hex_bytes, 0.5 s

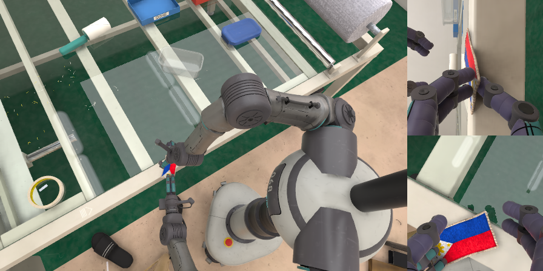R -58 759 245, -41 87 26, 42 -7 90, 41, tips 0 -27 96, 8 25 97, -8 25 96. L -39 811 184, -10 14 99, 1 99 -14, 0, tips 0 5 96, 8 -6 97, -8 -6 97. Camera 813, 8 92 38, 100 -8 0

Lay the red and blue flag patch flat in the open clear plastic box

8BA91568B95A6F793EA298008408018007BD8008007BD80083565C8609598BF6D5FFA8007CB7E880081C7F38008277F4
